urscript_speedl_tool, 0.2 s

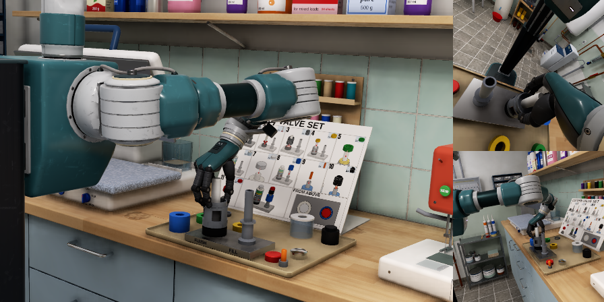R -10 362 1403, 1 100 -1, -77 0 -64, 46, tips 14 12 124, 24 71 125, 6 74 125, -10 42 56, -22 42 51. Base. Camera 469, 1 17 99, 100 -4 0

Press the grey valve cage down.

speedl(in_tool([-0.001, -0.003, -0.004, 0.00, 0.00, 0.00]), a=5)
rq_move(171)
set_thumb([0.002, -0.067, 0.013])
set_index([0.005, 0.022, 0.005])
set_middle([0.005, 0.026, 0.010])
set_ring([0.002, 0.008, -0.003])
set_little([0.000, 0.000, 0.000])
set_base([0.000, 0.000, 0.00])
